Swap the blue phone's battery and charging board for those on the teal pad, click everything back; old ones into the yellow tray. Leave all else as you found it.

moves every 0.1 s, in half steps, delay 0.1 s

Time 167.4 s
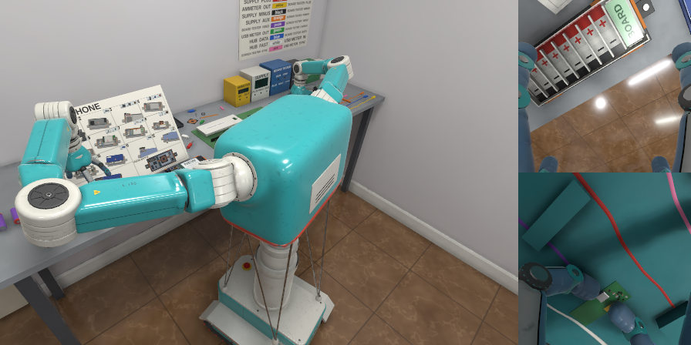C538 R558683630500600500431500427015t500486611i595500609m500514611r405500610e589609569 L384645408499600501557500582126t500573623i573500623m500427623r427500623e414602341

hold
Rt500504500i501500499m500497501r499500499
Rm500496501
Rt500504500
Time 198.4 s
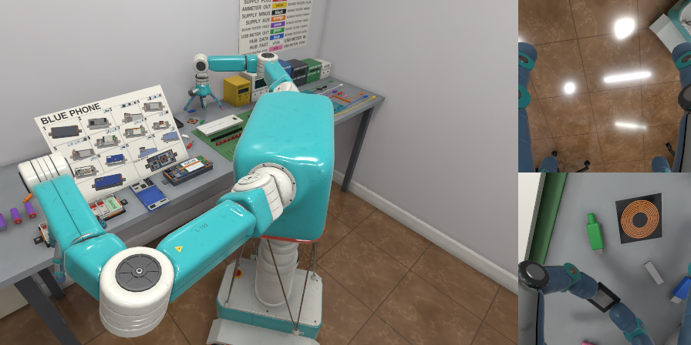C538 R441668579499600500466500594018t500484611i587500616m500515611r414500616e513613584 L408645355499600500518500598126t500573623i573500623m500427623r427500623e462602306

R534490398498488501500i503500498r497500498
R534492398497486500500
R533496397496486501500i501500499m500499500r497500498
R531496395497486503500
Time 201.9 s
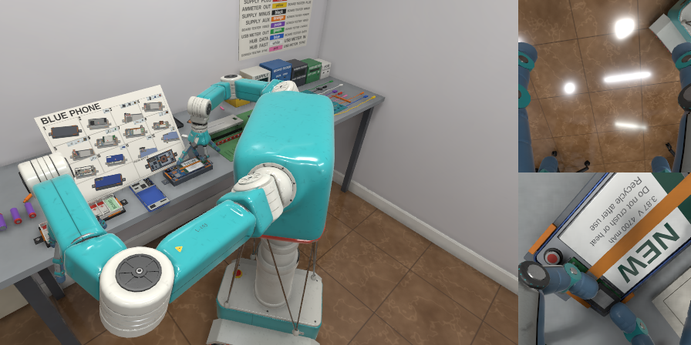C538 R449678492495600495432500574018t500484611i591500613m500515611r408500613e475632562 L408645355499600500518500598126t500573623i573500623m500427623r427500623e462602306

Rt500496500m500504500r502500502
Rr501500501
R502496499t500497501
Rr499500499
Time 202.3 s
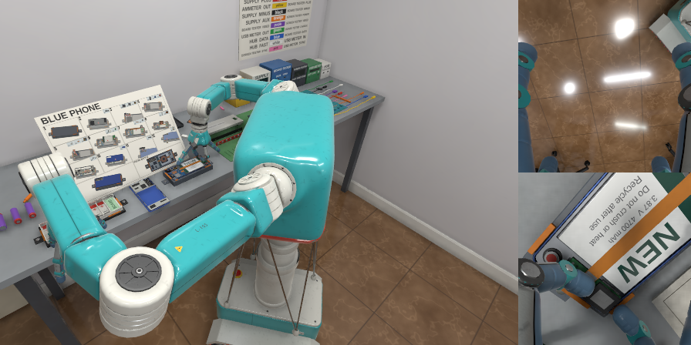C538 R449678492495600495432500574026t500480610i591500613m500519611r409500613e475632562 L408645355499600500518500598126t500573623i573500623m500427623r427500623e462602306

hold
R501496502
R501490502
R502486499t500501500m500501500
R502488499i503500498r496500496
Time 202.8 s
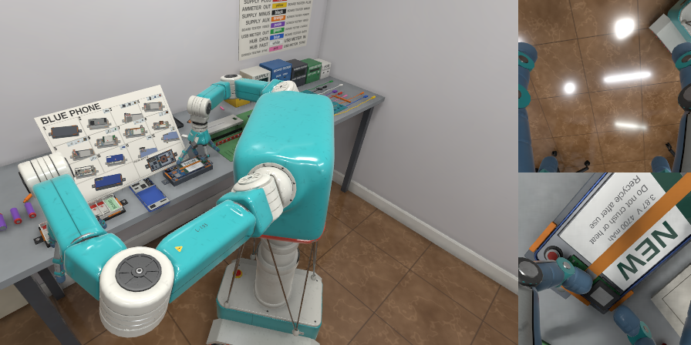C538 R449677492495600495432500574028t500478611i591500613m500520611r411500614e475631562 L408645355499600500518500598126t500573623i573500623m500427623r427500623e462602306

Ri504500497r494500495
Ri504500497
Ri502500498r494500495
Rt500504500i502500498m500496500
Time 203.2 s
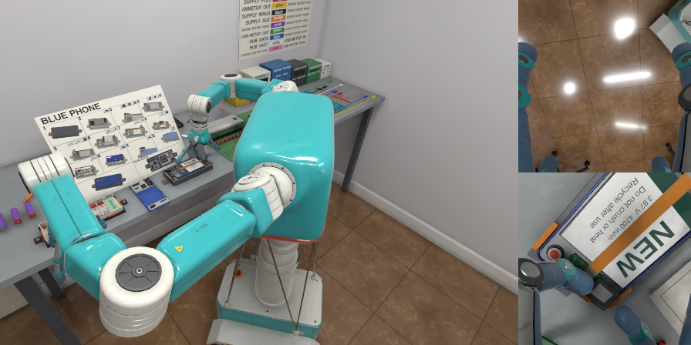C538 R449676492495600495432500574028t500479611i595500610m500521611r407500611e475631562 L408645355499600500518500598126t500573623i573500623m500427623r427500623e462602306

Rt500511500i501500499m500489500
Rt500502499m500497499r499500499
Rt500501500m500498500
Rt500504500m500495500
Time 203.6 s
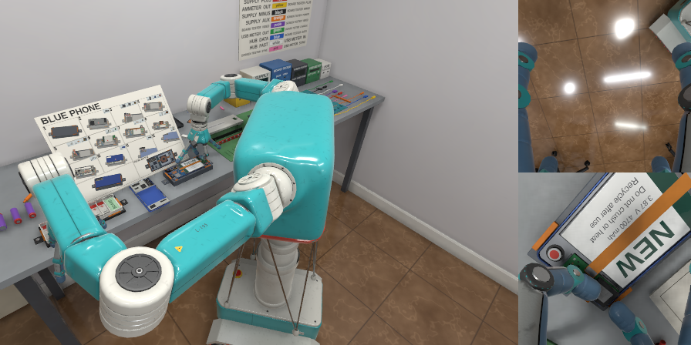C538 R449676492495600495432500574016t500485611i594500610m500515611r404500609e475631562 L408645355499600500518500598126t500573623i573500623m500427623r427500623e462602306

Rt500503501m500496501
Rt500504500m500495500
Rt500501499m500498499
Rt500504497i500500499m500494496r502500501
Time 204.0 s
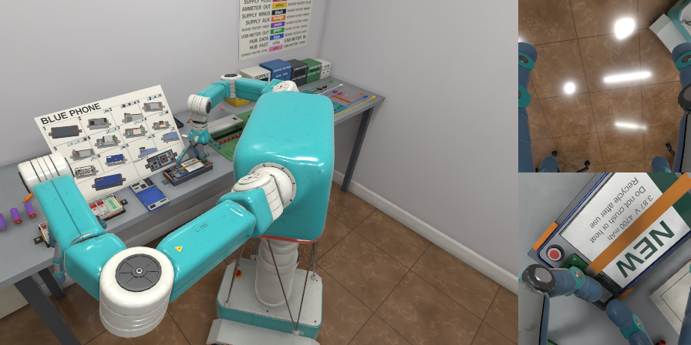C538 R449676492495600495432500574009t500488611i594500610m500511611r404500609e475631562 L408645355499600500518500598126t500573623i573500623m500427623r427500623e462602306

Rt500501499i502500498m500498499r500500499
Rt500502499i501500499m500496498r501500501
Rt500504498i499500501m500494496r503500503
Rt500501502i503500497m500501502r499500499
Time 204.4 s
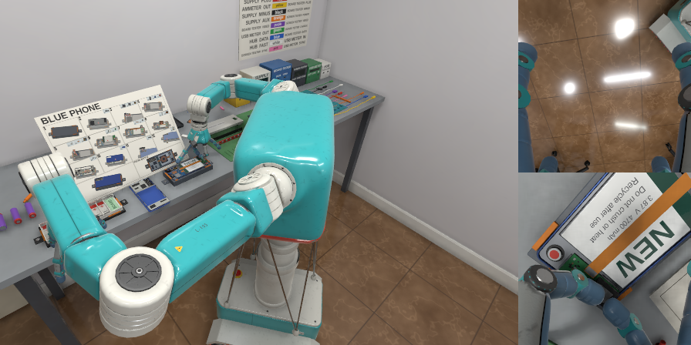C538 R449676492495600495432500574004t500490610i593500611m500508609r405500609e475631562 L408645355499600500518500598126t500573623i573500623m500427623r427500623e462602306

R503500500t500500501i503500497m500499500r499500500
R504502502t500498502m500504503r497500498
R504506502i503500497m500503502
R503512500
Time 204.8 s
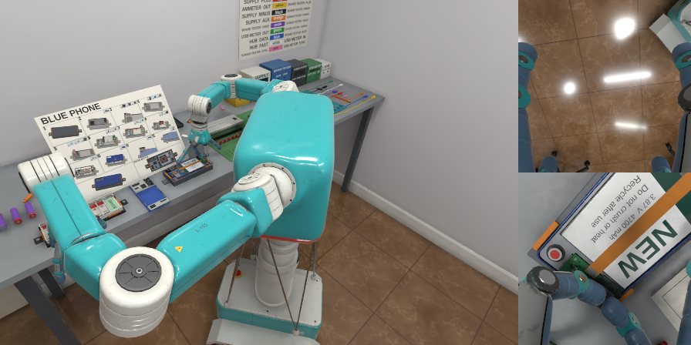C538 R449676492495600495432500574002t500491610i593500612m500507609r404500609e475631562 L408645355499600500518500598126t500573623i573500623m500427623r427500623e462602306

R503514500
R503516500r499500499
Rr499500499
Rt500501500i503500498m500497499
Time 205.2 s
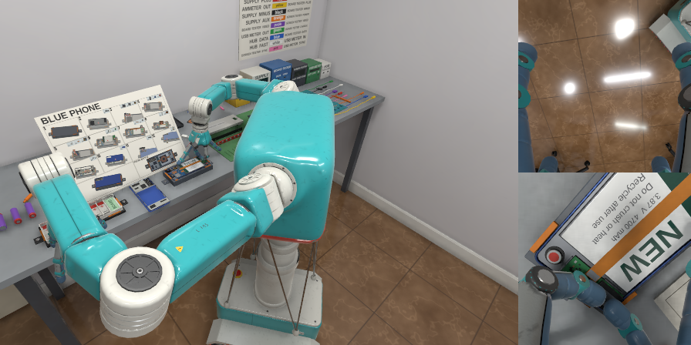C538 R450678492494600495432500574004t500491609i593500612m500509609r405500610e476632562 L408645354499600500518500598126t500573623i573500623m500427623r427500623e462602306

Rt500503499i501500500m500494497r502500502
Rt500504498i497500502m500492496r505500504
Ri495500504r505500504
R501498502t500500501i498500501m500499500r503500502
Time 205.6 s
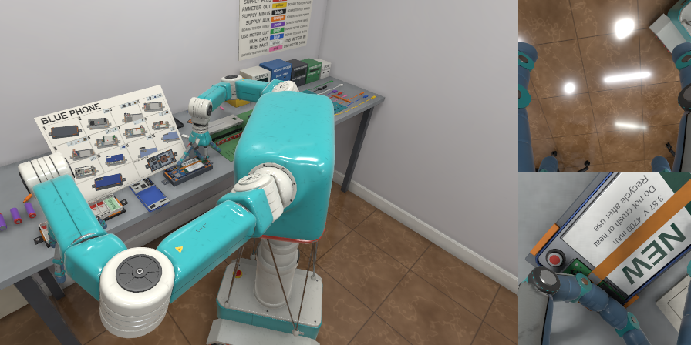C538 R450679492495600495432500574000t500494607i591500613m500504606r408500612e476632562 L408645354499600500518500598126t500573623i573500623m500427623r427500623e462602306

R501486502t500496503i502500498m500505503r497500498
R501474502t500493504i504500497m500509504r494500495
R503464503i510500492r494500495
R511462514503498497500
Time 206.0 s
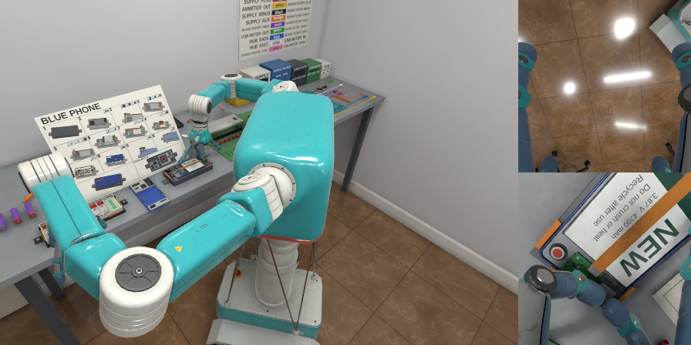C538 R450675492495600495432500574006t500489610i589500615m500509609r406500611e475631562 L408645355499600500518500598126t500573623i573500623m500427623r427500623e462602306

R520466525507500492500i506500495
R523478528507500492500
R519490521505500493500i501500499
R512498511
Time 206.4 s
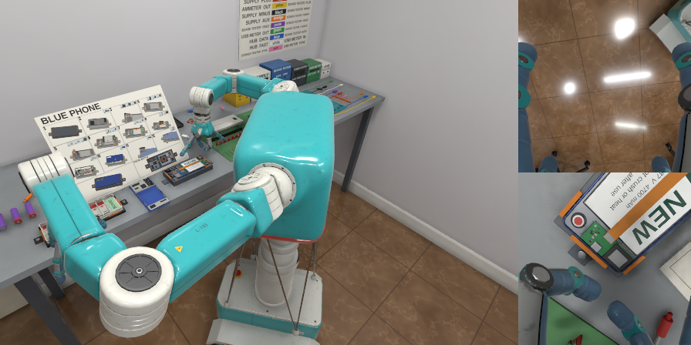C538 R454670497499600499432500573012t500487611i596500609m500513611r404500609e477626565 L408645355499600500518500598126t500573623i573500623m500427623r427500623e462602306

R504498505
Ri501500499
hold
Rm500501501
Rt500493506m500507506
Rt500475514m500525514
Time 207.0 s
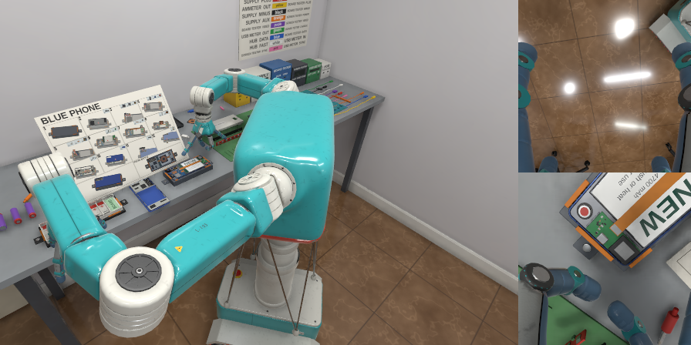C538 R454670498500600500432501574013t500487611i595500610m500513611r404500609e478626566 L408645355499600500518500598126t500573623i573500623m500427623r427500623e462602306

Rt500454514m500545514
Rt500451507m500548508
Rt500464499m500540499
Rt500480496
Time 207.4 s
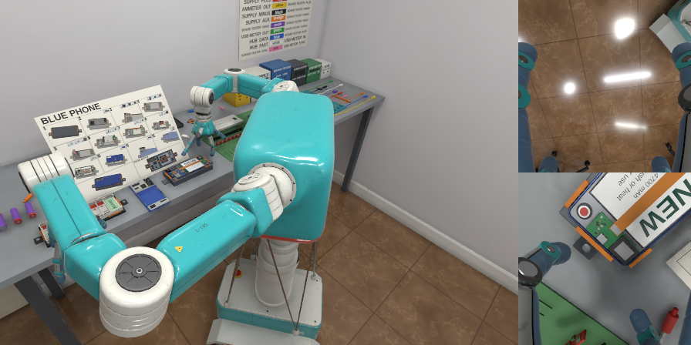C538 R454670498500600500432501574090t500447627i595500610m500550627r404500609e478626566 L408645355499600500518500598126t500573623i573500623m500427623r427500623e462602306

hold
Rt500497499
R503496500t500504500m500496500
R504484505t500515500m500488500
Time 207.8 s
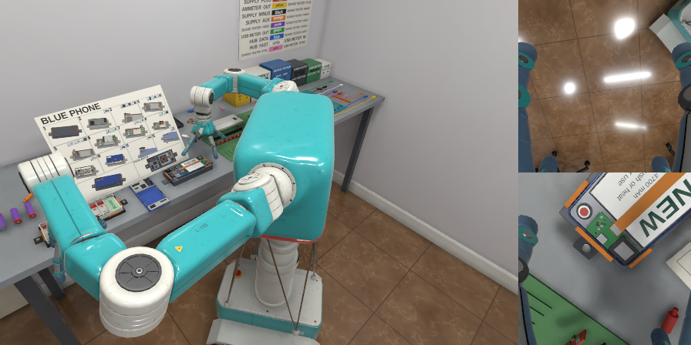C538 R454670498500600500432501574126t500427623i595500610m500572623r404500609e478626566 L408645355499600500518500598126t500573623i573500623m500427623r427500623e462602306

R504474515500502500500m500488500
R506476546500508500500t500511499m500489499
R509484575500512500500t500506500m500490500
R507490595500516500500t500504500m500489500
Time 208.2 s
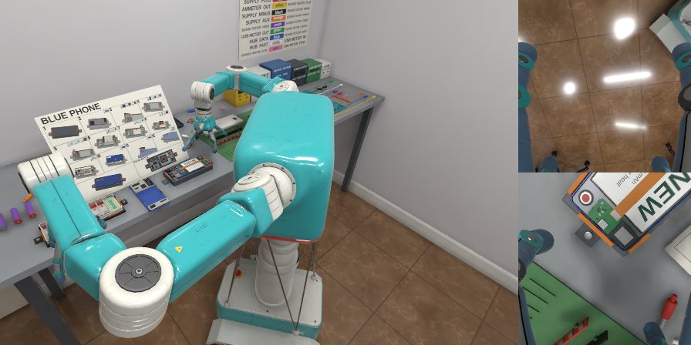C538 R455666503500600500434500575104t500442623i595500610m500560623r404500609e481623569 L408645354499600500518500598126t500573623i573500623m500427623r427500623e462602306

R499492604500520500500t500504500m500488500
R488494607502520499500t500505500m500489500
R480496606502520499500t500507500m500488500
R473498607501520502500t500508500m500488500
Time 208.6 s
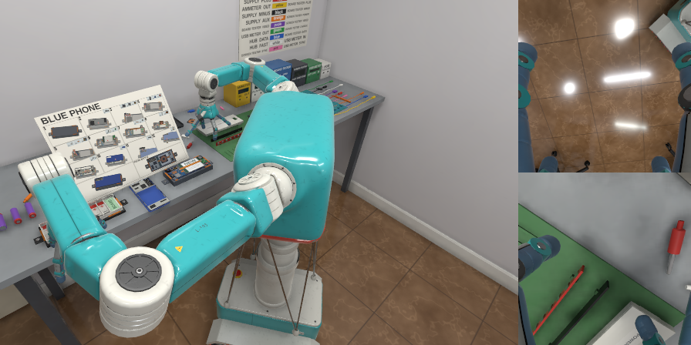C538 R454665524501600500445501583086t500447623i595500610m500547623r404500609e499617580 L408645355499600500518500598126t500573623i573500623m500427623r427500623e462602306

R467498603501520502500t500508500m500488500
R463500601500520500500t500508500m500488500
R459500599500520500500t500509500m500488500
R459500599501518502500t500512500m500487500e503494500
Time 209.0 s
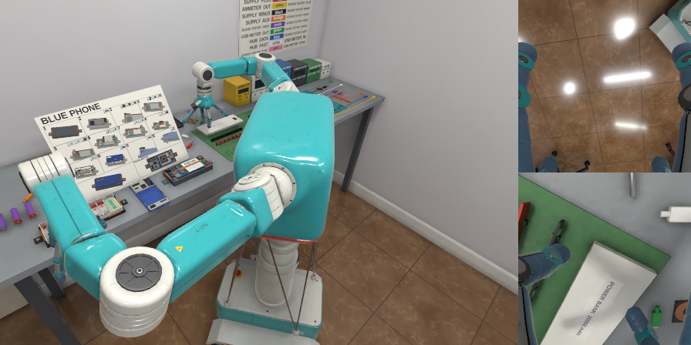C538 R447665546501600499458501591064t500457623i595500610m500534623r404500609e509614583 L408645355499600500518500598126t500573623i573500623m500427623r427500623e462602306

R459500599503516500500t500512500m500494500e493498498
R458502598503516500500t500512500m500494500e488504497
R459506597501516502500t500512500m500496500
R459510597501514502500t500503499i501500499m500493498r501500501
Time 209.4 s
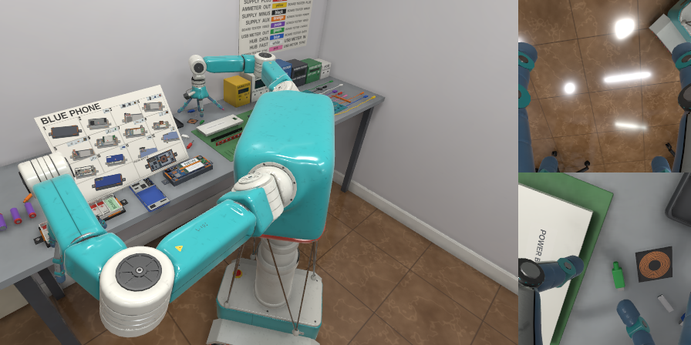C538 R439665565501600500469500595042t500469623i595500610m500524624r404500609e508614583 L408645355499600500518500598126t500573623i573500623m500427623r427500623e462602306

R464516593501512502500t500503500m500498500r500500499
R472530577502510499500t500502499m500497499r501500500
R478538556502508499500t500507498i500500499m500493497r502500502
R488538530t500501500i502500498m500500499r499500499
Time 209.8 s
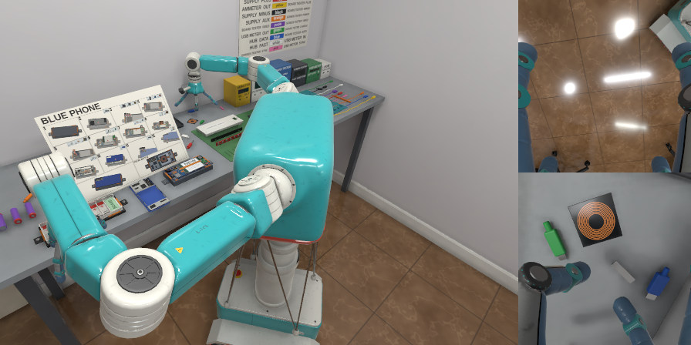C538 R430670588501600500480500598030t500476623i595500610m500520623r405500609e502618581 L408645355499600500518500598126t500573623i573500623m500427623r427500623e462603306

R497530512501502502500t500503499i501500499m500496498r500500501
R501516502t500500501m500505502r500500499
R502504499t500500501r498500498
Ri503500497r498500498
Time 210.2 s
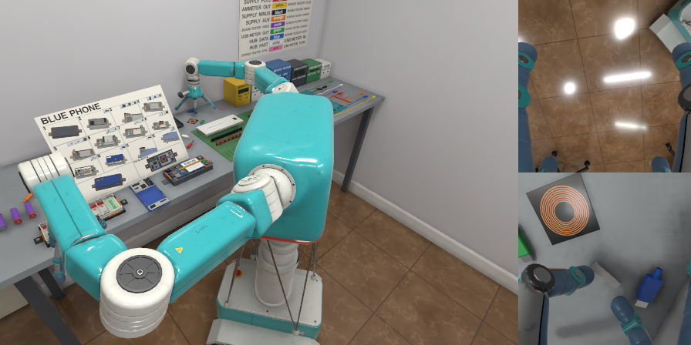C538 R428677592501600500482500598023t500480622i593500611m500517621r405500610e499621580 L408645355499600500518500598126t500573623i573500623m500427623r427500623e462603306

hold
hold
R500502500
R500508500
R502512499501500502500
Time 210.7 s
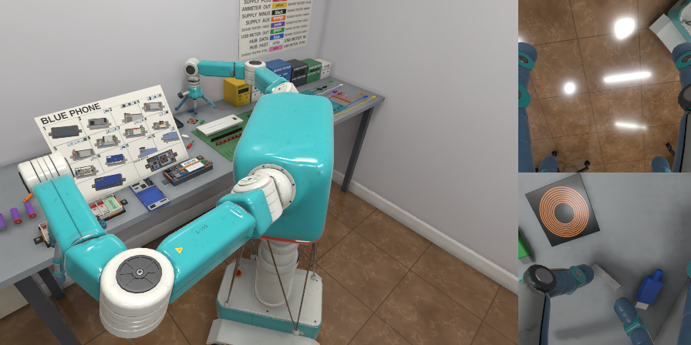C538 R428677592501600500482500598028t500479623i593500611m500521623r403500608e499621580 L408645355499600500518500598126t500573623i573500623m500427623r427500623e462603306

R502510499
R500508500
R500506500
R502506499
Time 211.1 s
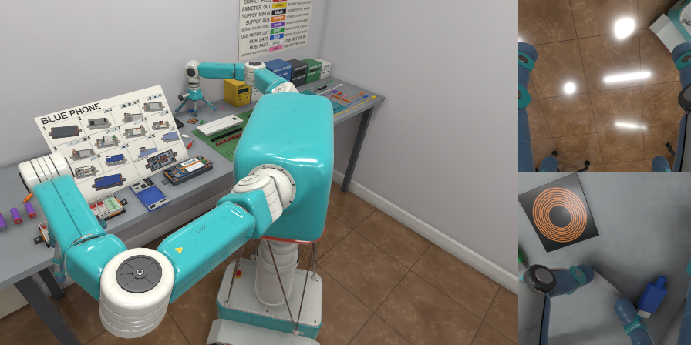C538 R428680592500600501482499598028t500479623i593500611m500521623r403500608e499623580 L408645355499600500518500598126t500573623i573500623m500427623r427500623e462603306

R502504499
R502502499
hold
hold
Rt500505500m500495500
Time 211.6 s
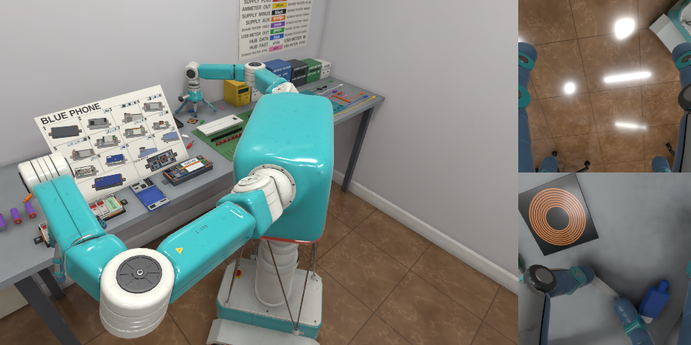C538 R428681592500600501482499598028t500479623i593500611m500521623r403500608e499623580 L408645354499600500518500598126t500573623i573500623m500427623r427500623e462603306

hold
Rt500505500
Rt500499500m500494500
Rt500503499m500494498r501500501
Rt500508496i501500499m500487494r504500504
R502502499t500513494i498500502m500482490r505500504
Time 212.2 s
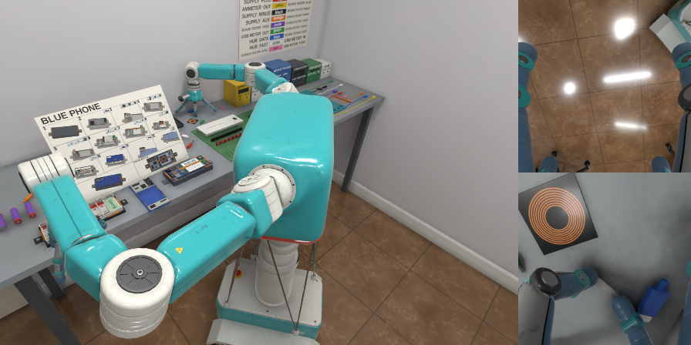C538 R428681592500600501482499598022t500483623i593500611m500518624r403500608e499623580 L408645354499600500518500598126t500573623i573500623m500427623r427500623e462603306

Ri495500504r505500504
R502500499i495500504r505500504
R502496499i495500504r505500504
R502492499i496500503r505500504
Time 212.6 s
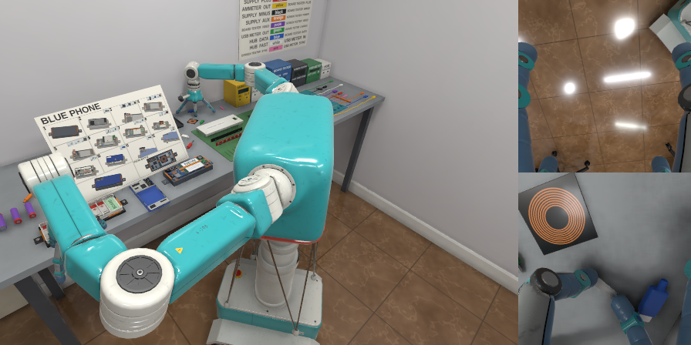C538 R428681592500600501482499598020t500483623i589500615m500517623r409500613e499623580 L408645354499600500518500598126t500573623i573500623m500427623r427500623e462603306

R503486500r506500504
R501478502i498500501r506500504
R500474500
R502480499r505500503
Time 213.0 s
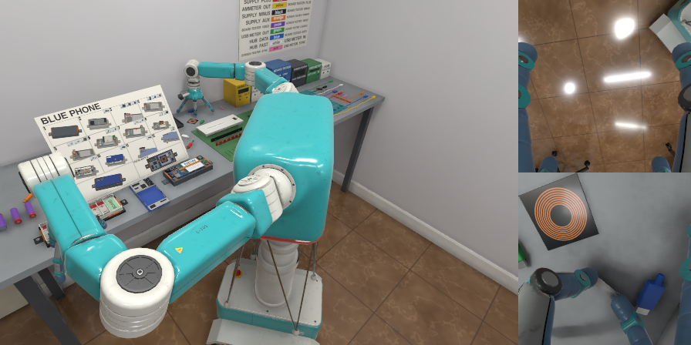C538 R428679592500600501482499598020t500483623i585500617m500517623r415500617e499622580 L408645355499600500518500598126t500573623i573500623m500427623r427500623e462603306

R503488500i497500501
Ri496500502
Ri495500503r502500501
Ri495500503r502500501
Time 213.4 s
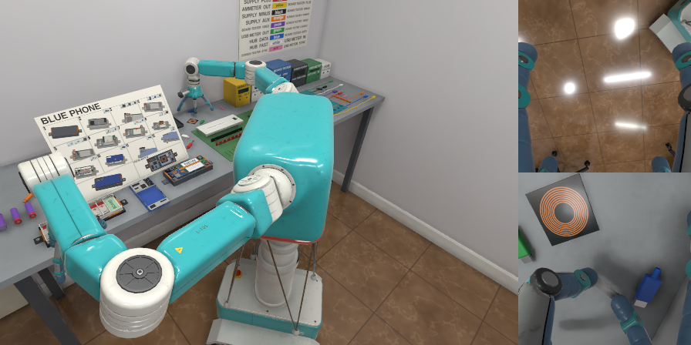C538 R428677592500600501482499598020t500483623i582500619m500517623r419500620e500621580 L408645355499600500518500598126t500573623i573500623m500427623r427500623e462603306

R502490499
R502474496
R508458481498498501500
R519448459498494501500
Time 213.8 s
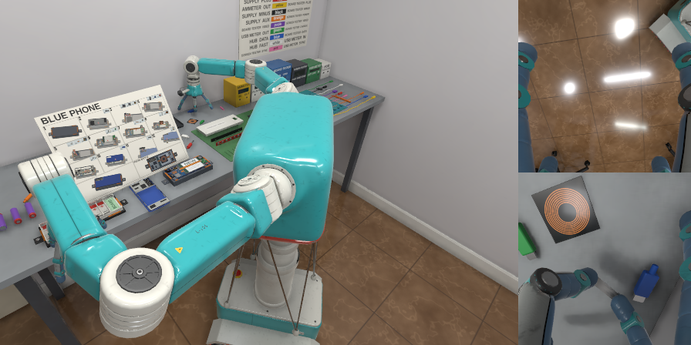C538 R428673591500600501482499598020t500483623i578500621m500517623r421500621e500620580 L408645355499600500518500598126t500573623i573500623m500427623r427500623e462603306

R531450437500492500500
R539460417500492500500e537470511
R545472405499490498500e533474509
R546478404499488498500e527476509
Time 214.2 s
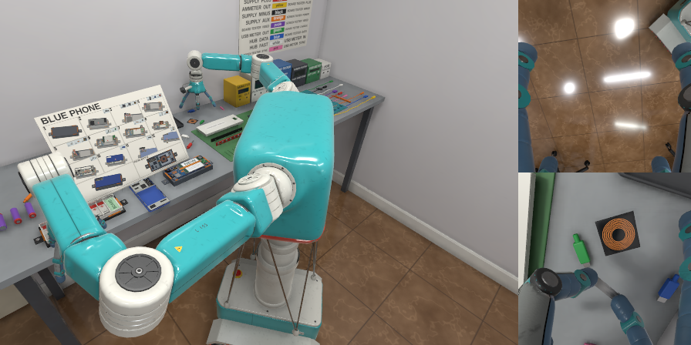C538 R435664576499600501476499597020t500483623i577500622m500517623r421500621e506615582 L408644355499600500518500598126t500573623i573500623m500427623r427500623e462602306

R548486403499488498500e522486505
R545484402498488501500
R546488401498486501500
R543488404499486498500
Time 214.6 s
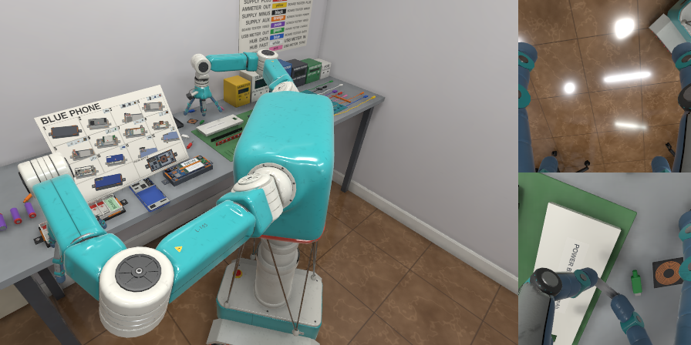C538 R445661555499600500467499594020t500483623i577500622m500517623r421500621e511611583 L408645355499600500518500598126t500573623i573500623m500427623r427500623e462602306

R538490400499484498500
R533490397499484498500
R526492395499484498500
R515496393500484500500
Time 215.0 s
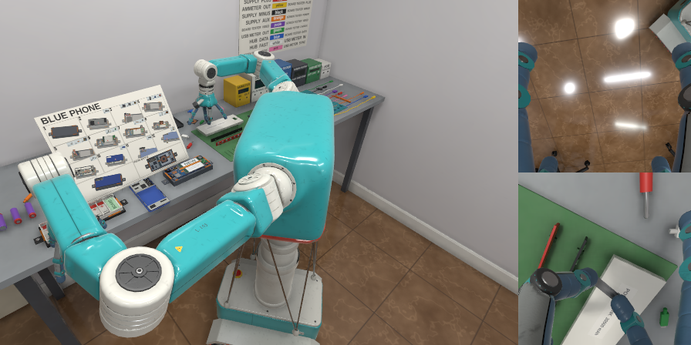C538 R452660536500600500457500590020t500483623i577500622m500517623r421500621e507612582 L408645355499600500518500598126t500573623i573500623m500427623r427500623e462602306

R503498392500484500500
R493500393497484500500
R483502393497484500500
R476506396500486500500
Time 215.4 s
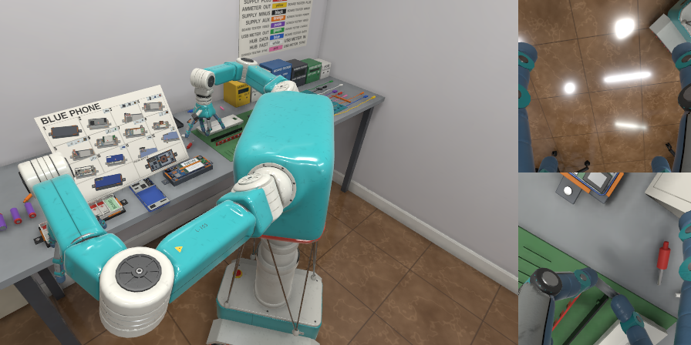C538 R452660510500600500445500584020t500483623i577500622m500517623r421500621e489617575 L408645355499600500518500598126t500573623i573500623m500427623r427500623e462602306

R467506398500486500500
R461506400500488500500
R460510402498488501500
R456516404498490501500
